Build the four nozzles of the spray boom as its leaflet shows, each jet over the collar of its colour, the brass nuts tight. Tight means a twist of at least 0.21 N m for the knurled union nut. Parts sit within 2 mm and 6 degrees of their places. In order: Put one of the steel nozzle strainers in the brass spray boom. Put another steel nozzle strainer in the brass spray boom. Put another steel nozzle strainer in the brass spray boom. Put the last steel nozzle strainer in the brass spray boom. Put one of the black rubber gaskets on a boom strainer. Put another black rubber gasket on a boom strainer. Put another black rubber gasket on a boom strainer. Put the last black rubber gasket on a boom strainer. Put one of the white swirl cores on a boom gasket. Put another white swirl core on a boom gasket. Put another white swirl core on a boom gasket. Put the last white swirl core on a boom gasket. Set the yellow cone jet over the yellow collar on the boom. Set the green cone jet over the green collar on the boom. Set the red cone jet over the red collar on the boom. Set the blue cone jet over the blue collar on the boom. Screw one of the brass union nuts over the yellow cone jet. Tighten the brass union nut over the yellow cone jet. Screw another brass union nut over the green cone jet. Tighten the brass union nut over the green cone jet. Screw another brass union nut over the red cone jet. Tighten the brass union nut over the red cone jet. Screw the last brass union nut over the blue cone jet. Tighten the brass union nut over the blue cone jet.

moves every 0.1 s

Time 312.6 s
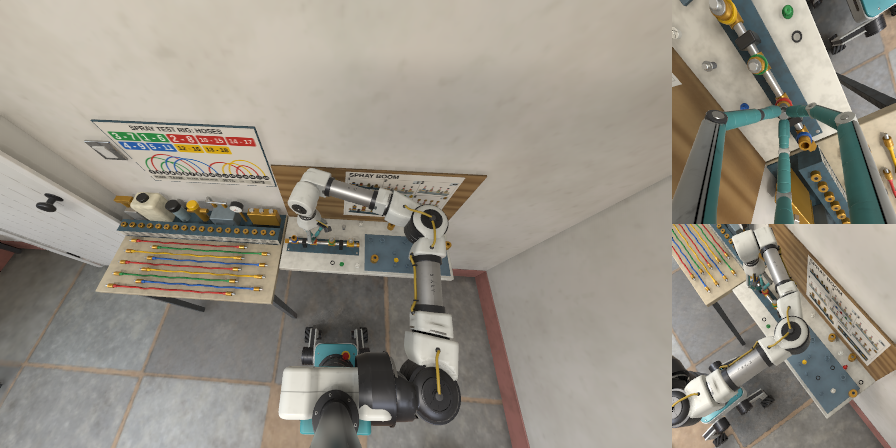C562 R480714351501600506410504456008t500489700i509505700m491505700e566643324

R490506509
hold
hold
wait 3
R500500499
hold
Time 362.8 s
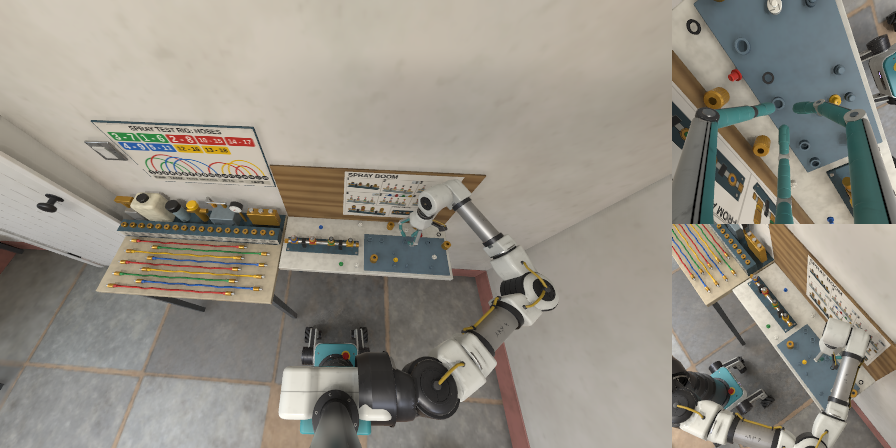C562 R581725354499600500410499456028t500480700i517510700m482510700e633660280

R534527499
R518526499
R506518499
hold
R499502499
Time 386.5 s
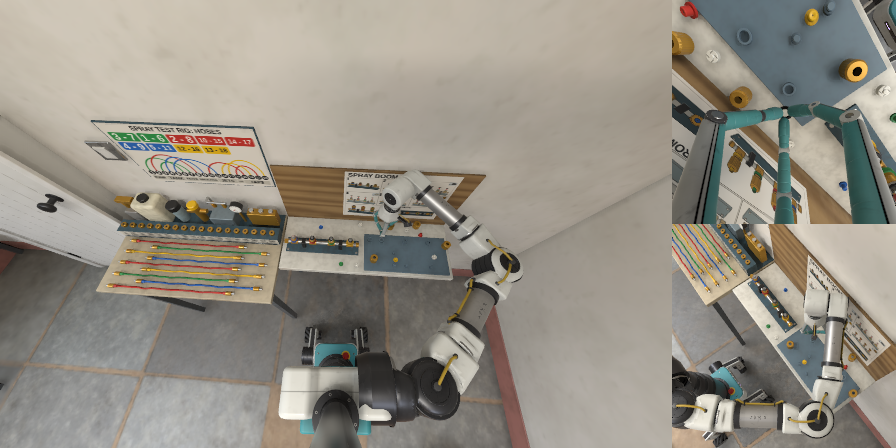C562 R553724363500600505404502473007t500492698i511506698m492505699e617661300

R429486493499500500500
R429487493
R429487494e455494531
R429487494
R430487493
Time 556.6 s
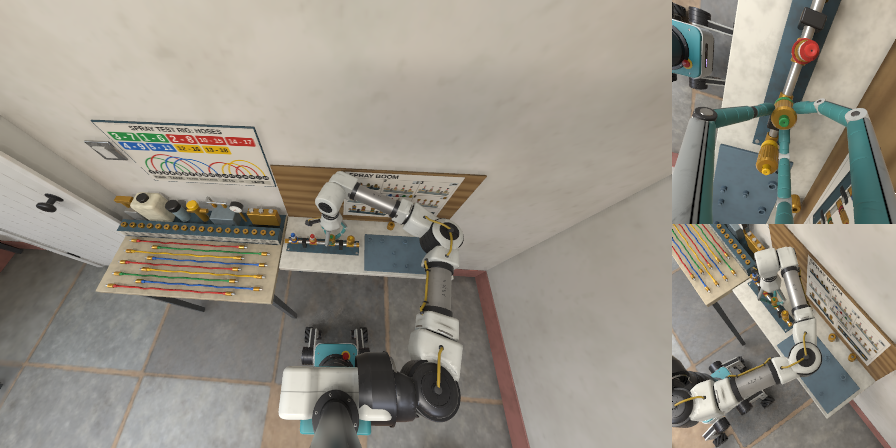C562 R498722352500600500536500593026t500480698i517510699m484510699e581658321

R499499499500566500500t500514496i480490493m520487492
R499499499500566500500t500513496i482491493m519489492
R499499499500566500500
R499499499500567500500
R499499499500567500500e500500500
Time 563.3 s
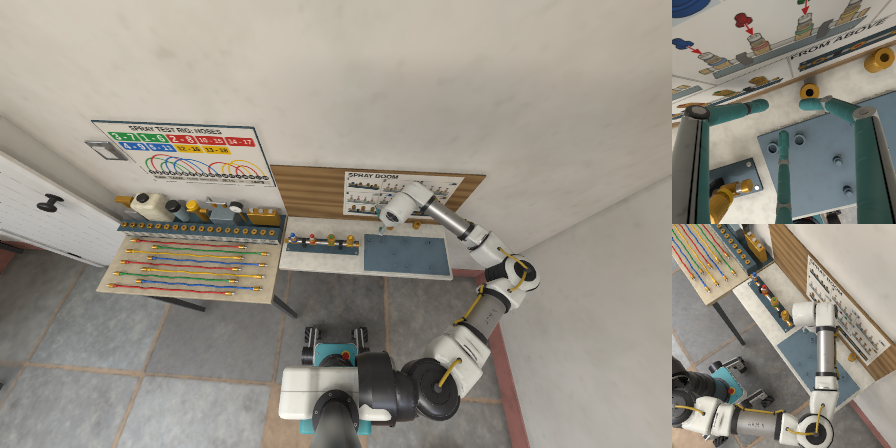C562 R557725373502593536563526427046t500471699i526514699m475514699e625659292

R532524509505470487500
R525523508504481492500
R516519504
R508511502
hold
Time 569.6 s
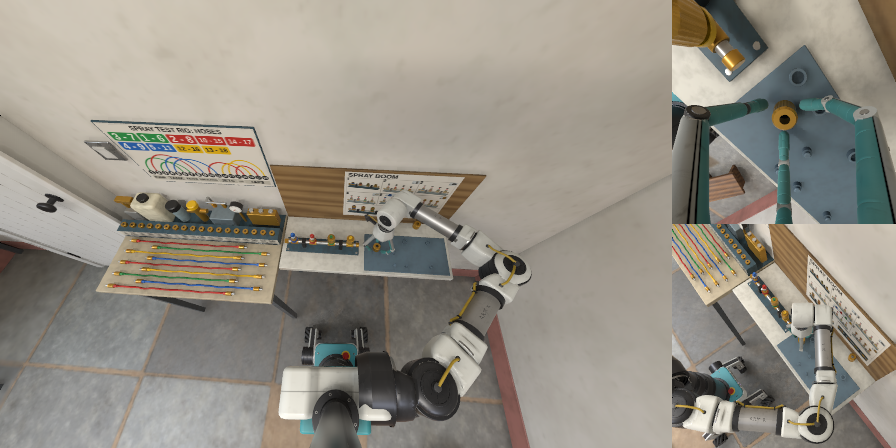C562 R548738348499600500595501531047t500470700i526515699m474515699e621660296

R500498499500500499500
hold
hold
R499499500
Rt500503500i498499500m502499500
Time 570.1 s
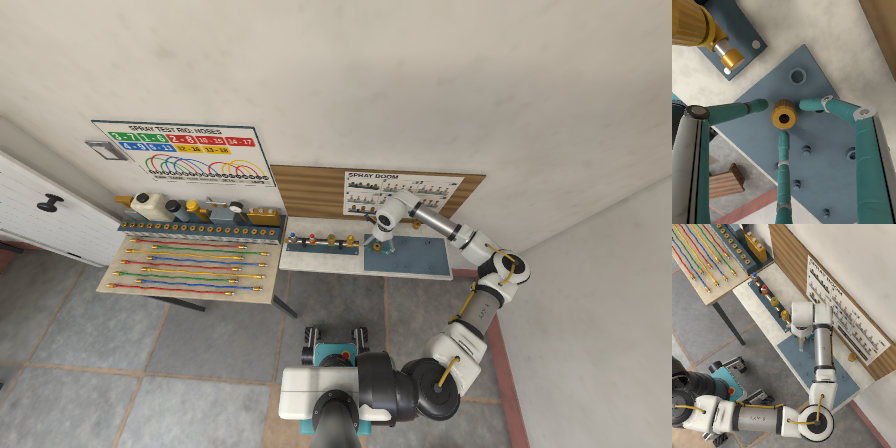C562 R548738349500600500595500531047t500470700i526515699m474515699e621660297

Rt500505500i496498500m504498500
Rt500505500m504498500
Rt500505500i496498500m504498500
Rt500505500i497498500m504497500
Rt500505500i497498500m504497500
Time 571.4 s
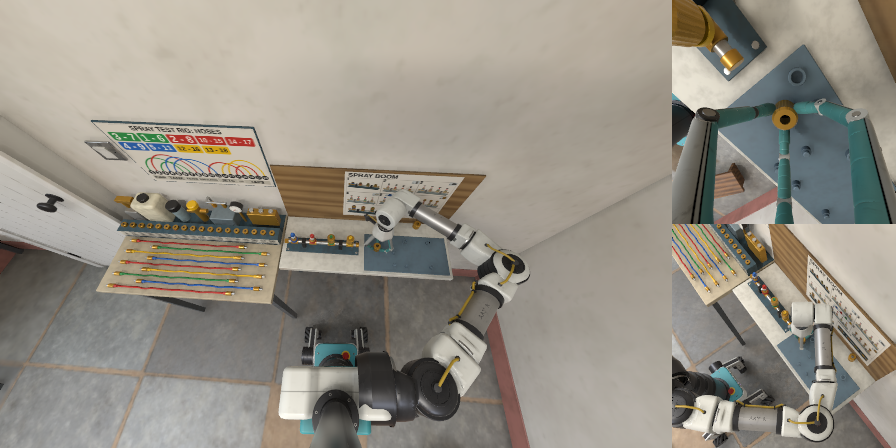C562 R548738349500600500595500531027t500482699i518511699m483511699e620660297

R498481499500499500500
R498466499500495500500
R498454499500489500500
R497442500500484500500e498475502
R493436499500481500500
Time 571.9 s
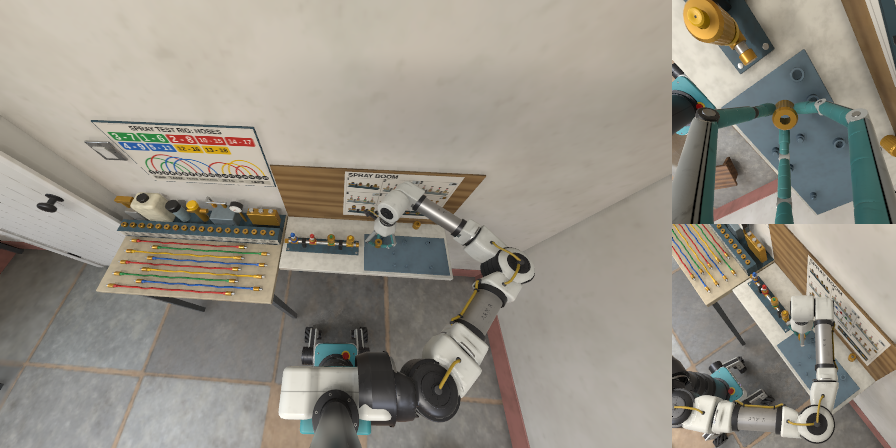C562 R548727349500600500592500538027t500482699i518511699m483511699e620655297

R478441501500480499500
R460452501500479499500
R443470503499479499500
R434484504500479500500
R430494503500479500500
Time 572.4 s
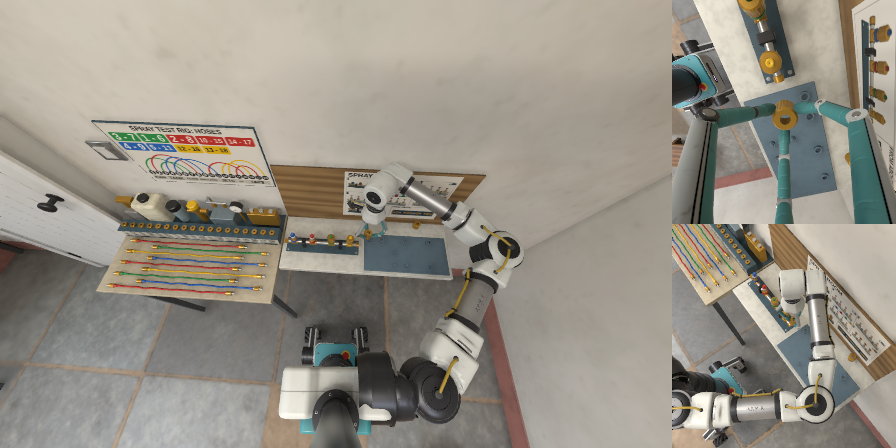C562 R535708350500600500577500563027t500482699i518511699m483511699e608647307

R429497503500480500500
R429498503500480500500e445496529
R428499503500479500500e443496526
R429499504501479501500
R429499503501479501500
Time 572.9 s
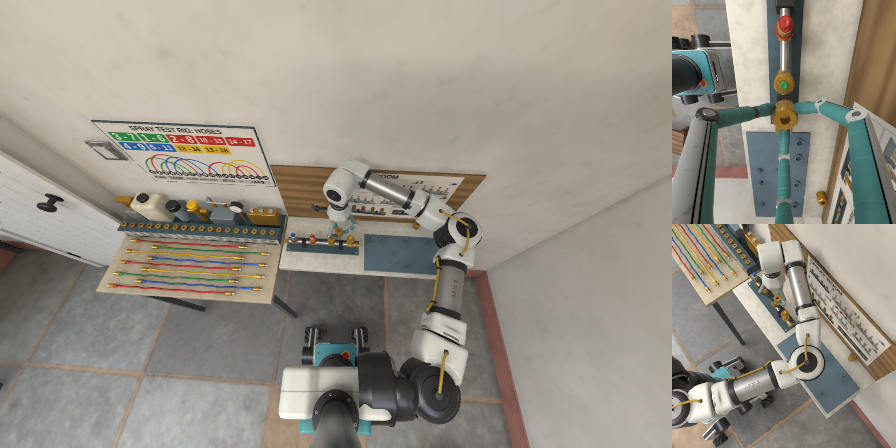C562 R503707352500600499552501585027t500482699i518511699m483511699e584645320

R433500504501481501500
R438502503501483500500i486493495m515492495
R452507502501489500500
R466511500
R482509500
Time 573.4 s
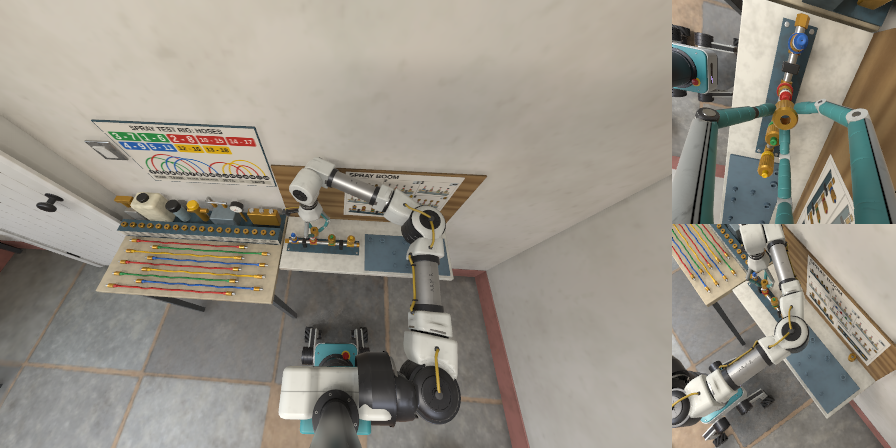C562 R482708353501600500534500594027t500482699i518511699m483511699e564645325

R492505499
hold
hold
hold
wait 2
R499501499
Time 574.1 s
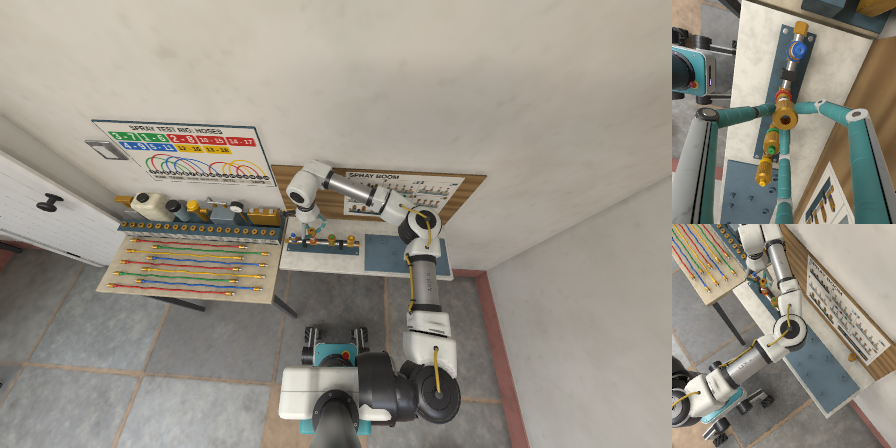C562 R479711353500600500533500594027t500482699i518511699m483511699e563646325

R499504498
R499508498
R499510498
R499511499
R499510499
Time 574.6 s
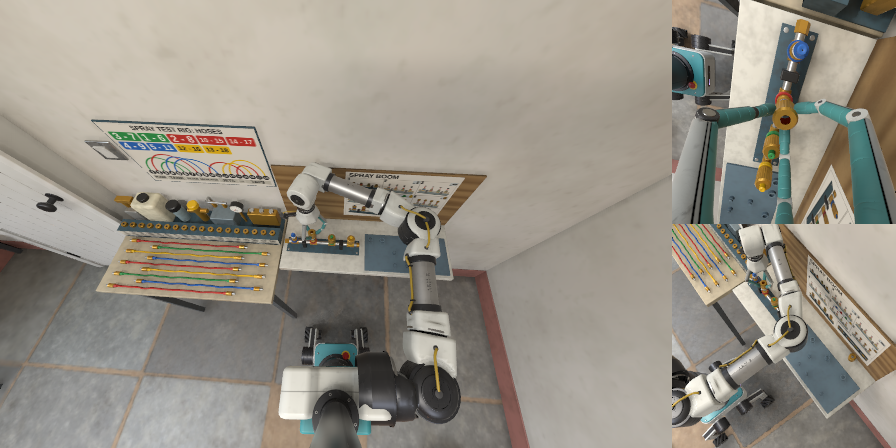C562 R478713353500600500533500594027t500482699i518511699m483511699e563648325

R499509499
R499508498
R499508498
R499508498
R499508499
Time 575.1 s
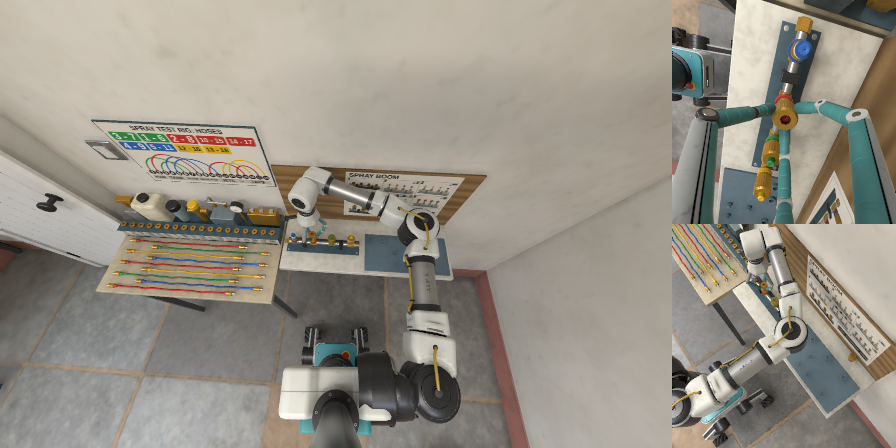C562 R478718353500600500533500594027t500482699i518511699m483511699e563650325

R499507499
R499505499
R499503499
R499502499
hold
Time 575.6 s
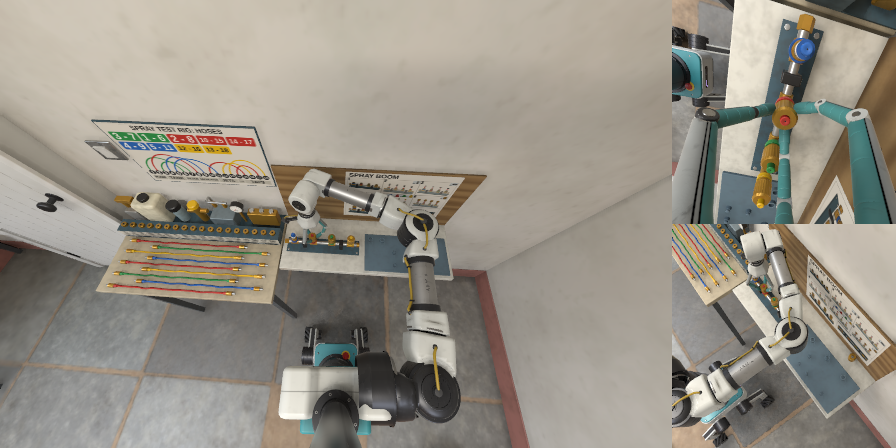C562 R478721353500600500533500594027t500482699i518511699m483511699e563651325

hold
R499499499500522500500t500514496i480491493m520489492
R499499499500545500500t500515495i479490492m522489491
R499499499500563500500m522488491
R499499499500569500500
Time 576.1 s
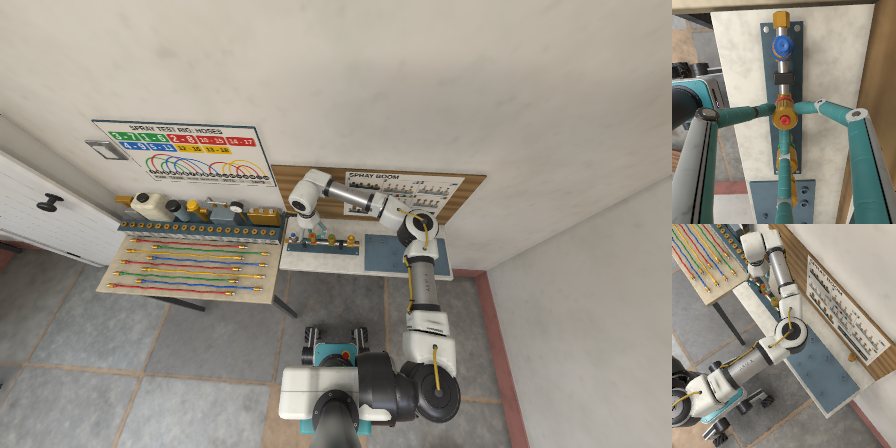C562 R478721353500600500567500575026t500482699i518510699m484511699e563652325

R499499499500571500500
R499499499500572500500
R500499499500572500500
R500499499500572500500
R500499499500571500500i478491492m520487492
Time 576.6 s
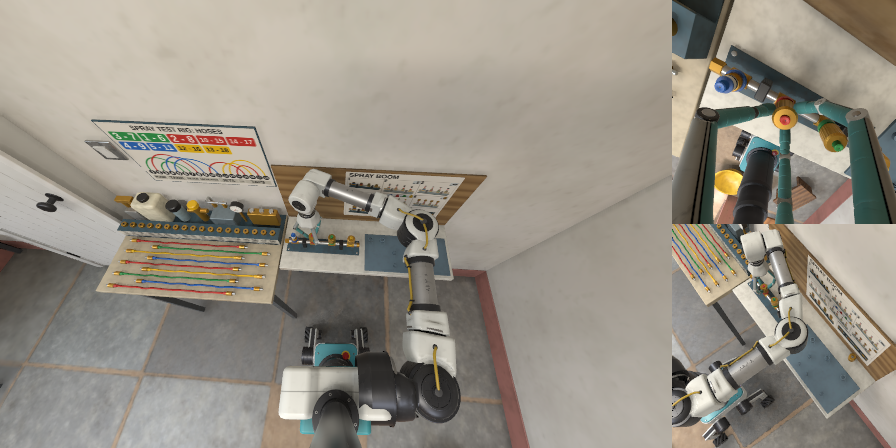C562 R478721353500600500598500481026t500482699i518510699m484511699e563652325

R500499499500571500500
R500499499500571500500e500497500
R500499498500572500500
R500499498500572500500
R500499498500572500500
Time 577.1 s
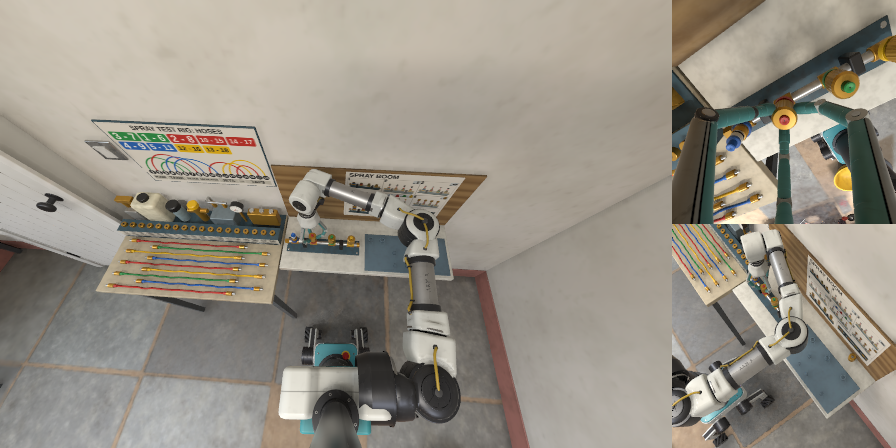C562 R478721353500600500544500410026t500481699i517510699m484510699e563651325

R499499498500571500500
R499499498499571500500
R499499498499571500500
R499499498499571500500
R499498498500571500500
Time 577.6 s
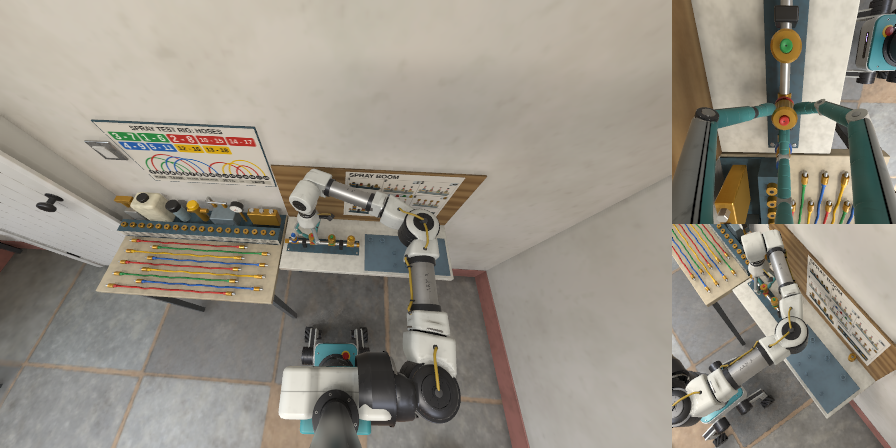C562 R478721353500600500438500422026t500481699i517510699m483510699e563651325

R499498498500572499500
R499498498500572500500
R498498498500568500500
R499498498500548500500m521489492
R498498498500526500500
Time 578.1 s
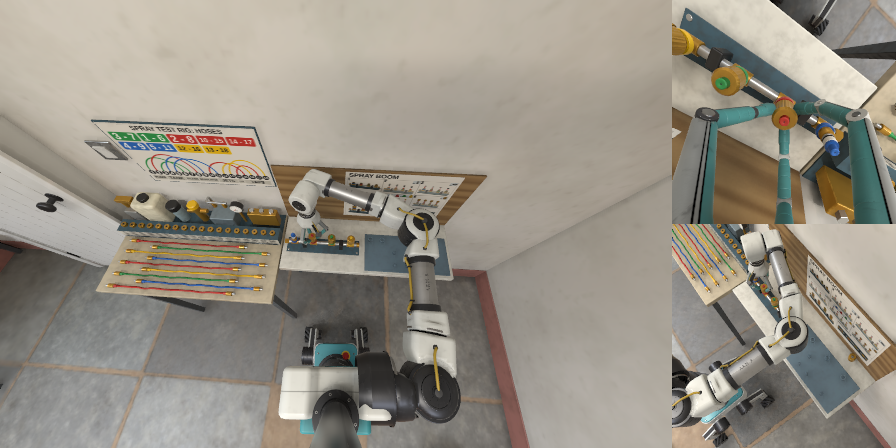C562 R478721353500600500400500507026t500481699i517511699m483510699e563650325

hold
R498498498500503500500
hold
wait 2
Rt500508498i490495497m511494496
Rt500499500i500500501m500500501
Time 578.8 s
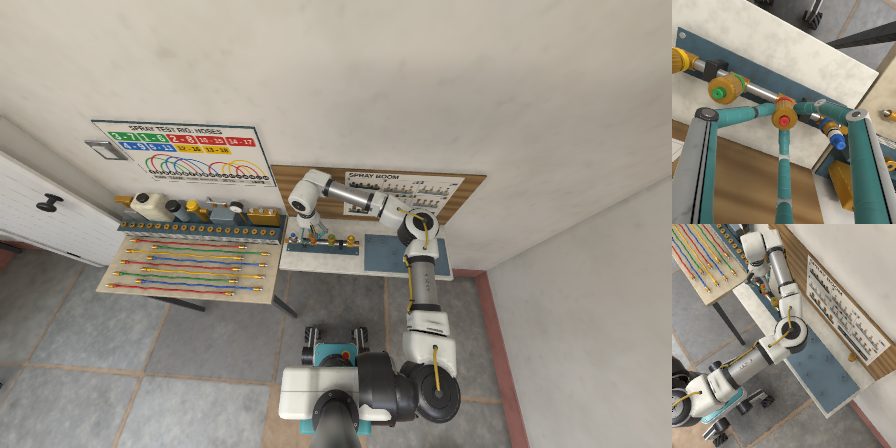C562 R478721353500600500401500516027t500481699i517511699m483510699e562650325

Ri501501500m499500500
R499499499t500499500i501501500m499501500
Rt500499499i502501499m499501499
Rt500498500i503501500m499502500
Rt500497500i502501500m498501500
R499499499m498501500
R499500499500496500500t500498500i501501500
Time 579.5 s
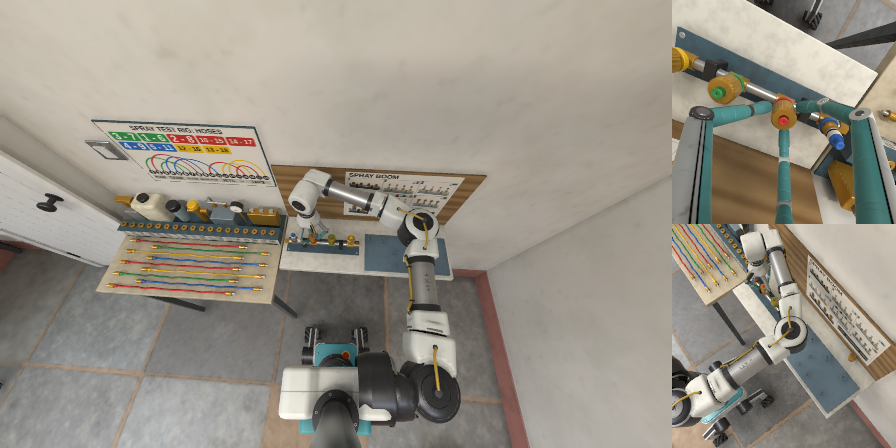C562 R478721353500600500401500515036t500476699i520512699m479512699e563650325

R499500500500490500500
R499500500500475500500i502500500
R499499500500457500500m499500500
R499499499500442500500
R499499499500434500500t500499500
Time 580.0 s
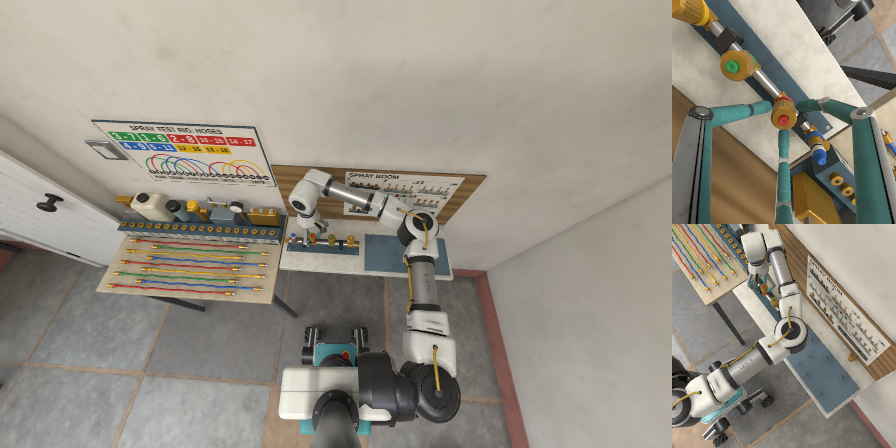C562 R478721353500600500403500474038t500475699i522513699m478513699e563651325

R499499499500431500500
R499499499501430500500
R499499499501430500500
R499499499501430500500
R500499499500430499500
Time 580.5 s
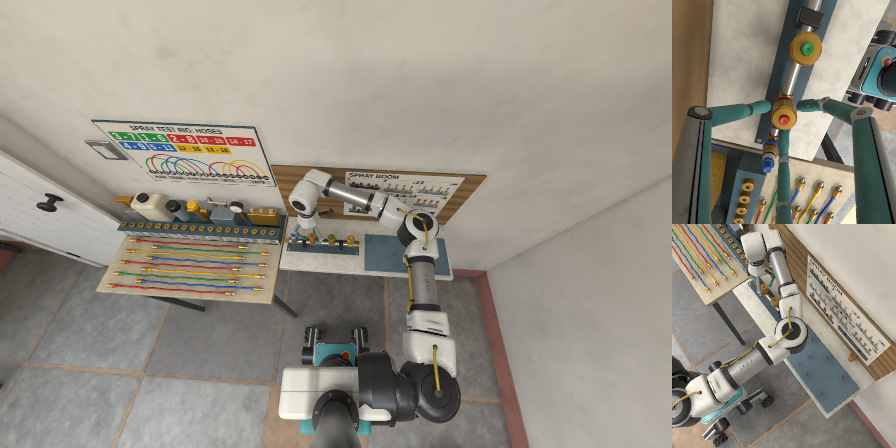C562 R478721353500600500480500402039t500474699i523513699m477513699e563651325

R500499499500430499500
R499499499500430500500
R499499499500430500500
R499499499500429500500
R499499499501429500500
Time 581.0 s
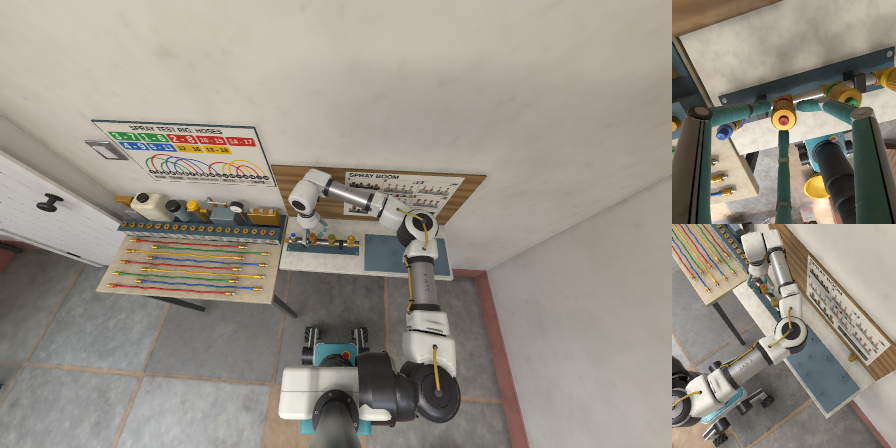C562 R478721353500600500573500431039t500474699i523513699m477513699e562651325

R499499499500430500500
R499499499500430500500
R499499499500430500500
R499499499500430500500
R499499499500430500500
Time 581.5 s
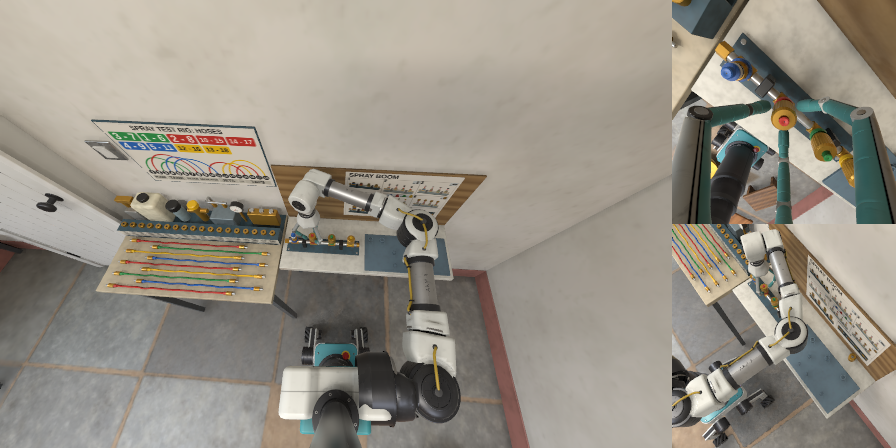C562 R478721353500600500597500525039t500474699i523513699m477513699e563652325

R499499499500430500500
R499499499500430500500
R499499499500430500500
R499499499500430500500
R499499499500429500500
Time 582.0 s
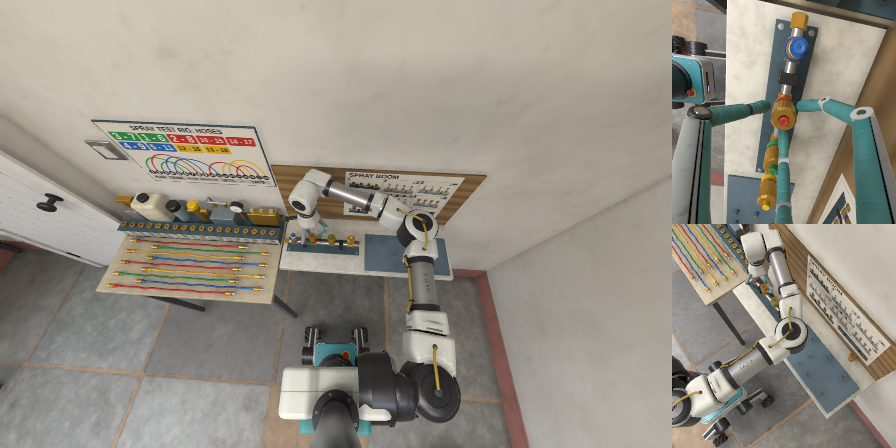C562 R478721353500600500530500595039t500474699i523513699m477513699e563652325

R499499499500429500500
R499499499500430500500
R499499499500430500500
R499499499500430500500
R499499499500442500500
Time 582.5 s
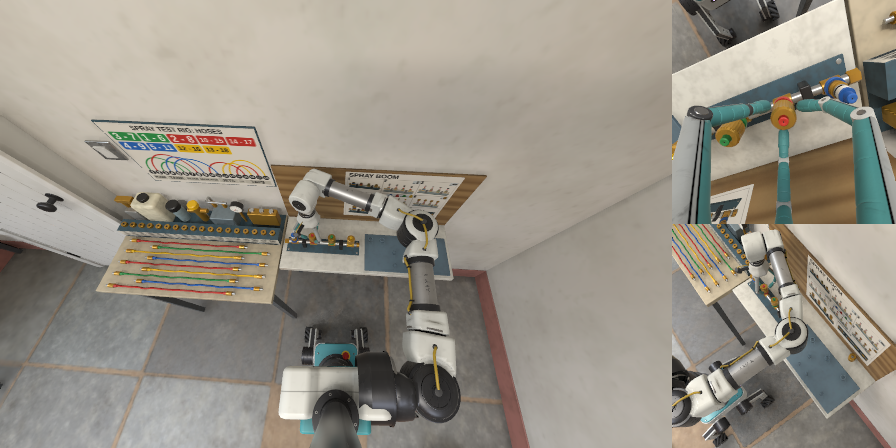C562 R478721353500600500435500576039t500474699i523513699m477513699e563652325

R499499499500463500500
hold
hold
Rt500504500i497499500m504498500
hold
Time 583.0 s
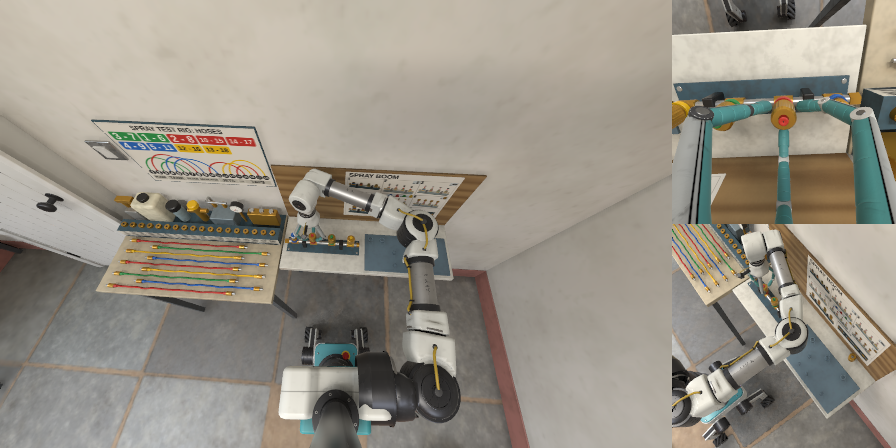C562 R478721353500600500420500559035t500476699i521512699m480512699e563652325

Rt500504500i497498500m504498500
Rt500504500i497498500m504498500
Rm504498500
Rt500499500i497498501m500501500
Rt500503499i497498499m504497498
Rt500510497i489494496m512493495
Rt500513497i487493495m516491495
hold
Rt500511497
Ri487492496m514491495
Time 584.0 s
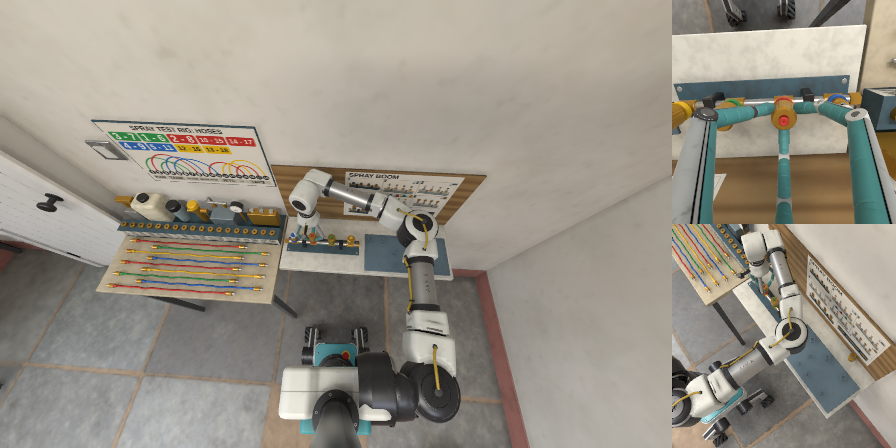C562 R478721353500600500420500560027t500480699i517510699m483510699e563652325

hold
hold
R499499499500523500500
R499499499500546500500
R499499499500564500500
R499499499500570500500
